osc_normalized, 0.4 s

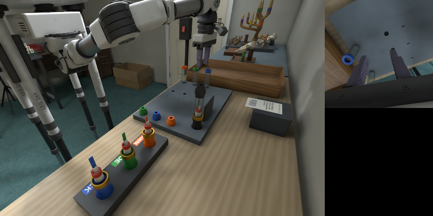R 695 341 182, 0 -1 -100, -17 -98 1, 44. Camera 947 -325 387, -50 68 -54, 82 57 -4

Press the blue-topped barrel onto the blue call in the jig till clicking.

[-0.008, 0.471, -0.160, -0.006, 0.000, -0.066, 0.20]
